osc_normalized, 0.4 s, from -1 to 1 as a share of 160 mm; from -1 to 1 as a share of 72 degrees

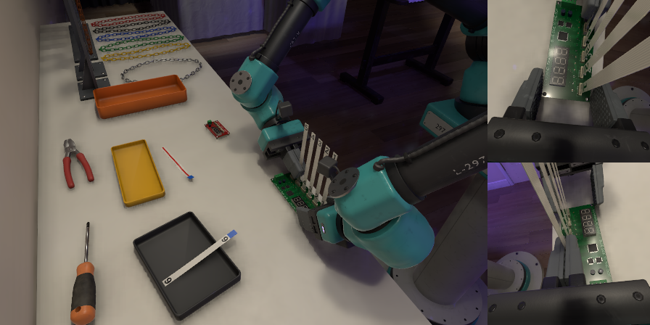R 641 -62 46, -13 91 -41, 99 14 -1, 0. L 643 39 24, 11 -78 -62, -99 -13 -1, 59. Camera 912 395 517, -23 -72 -66, -95 30 1

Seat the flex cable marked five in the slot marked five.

[0.000, 0.005, -0.031, 0.000, 0.000, 0.000, 1.00, 0.000, 0.000, 0.000, 0.000, 0.000, 0.000, 0.14]
